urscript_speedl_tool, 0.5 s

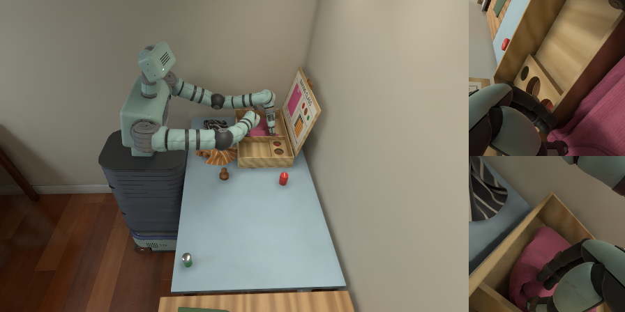R 95 983 1209, 1 100 6, 7 -6 100, 19, tips 12 24 105, 18 55 105, 4 56 106. L 236 982 1214, 24 96 12, -10 -10 99, 20, tips 13 -23 104, 18 -55 105, 4 -56 105. Base. Camera 1042, 1 70 72, 100 -2 0

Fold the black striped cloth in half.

speedl(in_tool([-0.002, -0.042, -0.044, 0.13, 0.00, 0.01]), a=5) # right
rq_move(182) # right
set_thumb([0.000, -0.004, 0.000]) # right
set_index([0.000, 0.004, 0.000]) # right
set_middle([0.000, 0.005, 0.000]) # right
speedl(in_tool([-0.003, -0.036, -0.046, 0.16, 0.00, -0.06]), a=5) # left
rq_move(181) # left
set_thumb([0.001, 0.003, -0.001]) # left
set_index([0.000, -0.004, 0.000]) # left
set_middle([0.000, -0.004, 0.000]) # left
set_base([0.000, 0.000, 0.000])
